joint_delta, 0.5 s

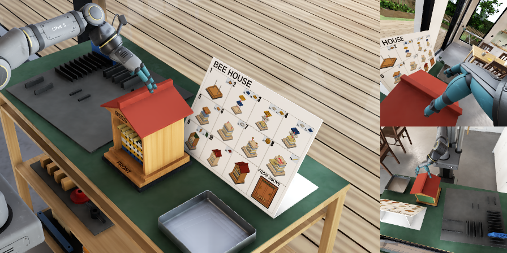R joints -11 16 -1 77 -41 76 114, 555 -29 299, 37 0 -93, 1 -100 0, 81, tips 13 -10 103, 18 89 104, 3 90 105. Torso joints 514. Base. Camera -183 -1115 1131, 51 61 -60, 77 -64 1

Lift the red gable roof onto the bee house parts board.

R496530496533489453545480t500514501i500485501m500486500 B500500500
